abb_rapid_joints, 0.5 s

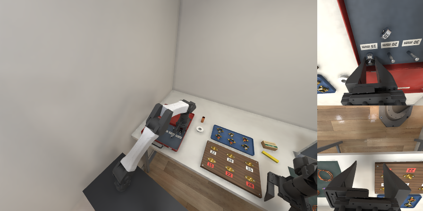R joints 0 26 94 59 91 1, 397 -302 76, 1 -1 -100, 1 100 -1, 75. L joints 8 57 53 63 92 14, 533 228 26, 12 1 -99, -11 99 0, 25. Camera 22 51 713, 62 46 -64, 60 -80 0
T_ROB_R: MoveAbsJ [-0.1,26.0,94.4,58.8,90.8,0.6], vmax, fine, tool0;
T_ROB_R: g_MoveTo 75.0;
T_ROB_L: MoveAbsJ [7.9,56.6,53.5,63.1,91.6,14.1], vmax, fine, tool0;
T_ROB_L: g_MoveTo 24.6;

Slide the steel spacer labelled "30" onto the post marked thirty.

T_ROB_L: MoveAbsJ [7.9,56.6,49.3,67.5,91.6,14.2], vmax, fine, tool0;
T_ROB_L: g_MoveTo 21.9;
